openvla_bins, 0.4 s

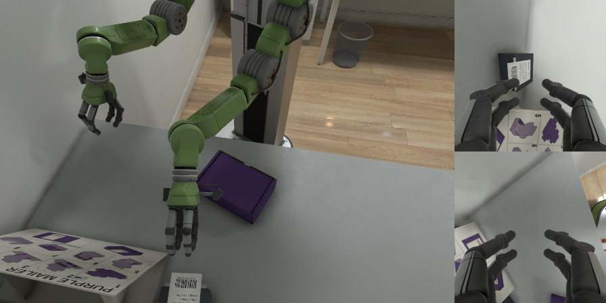R -390 -85 924, -17 77 62, 58 -43 69, 47, tips 19 -31 147, 18 31 147, -18 31 147, -18 -32 147. L -103 220 681, -2 100 -9, -6 -9 -99, 36, tips 18 27 147, 18 -26 147, -18 -26 147, -18 26 147. Base. Camera 1643, -3 -57 -82

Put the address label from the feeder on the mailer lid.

131 128 126 128 128 128 96 128 128 128 128 128 128 128 128 128 128 128 128 131 129 128 128 127 128 74 128 128 128 128 128 128 128 128 128 128 128 128 128 128 128
